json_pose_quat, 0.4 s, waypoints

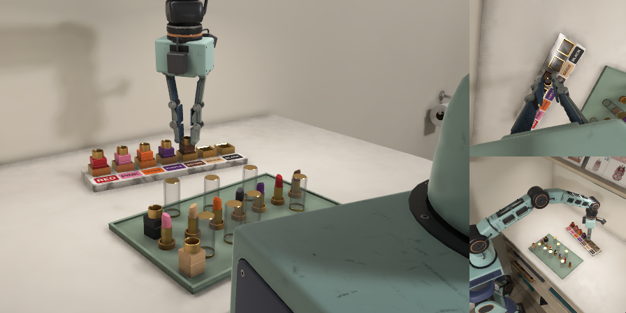R 715 -43 68, 7 -5 -100, -65 -76 0, 20. Camera -92 263 328, 84 -43 -34, -44 -90 4
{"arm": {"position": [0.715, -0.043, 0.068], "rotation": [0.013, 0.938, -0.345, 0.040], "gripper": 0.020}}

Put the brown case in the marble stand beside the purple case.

{"arm": {"position": [0.715, -0.043, 0.067], "gripper": 0.030}}
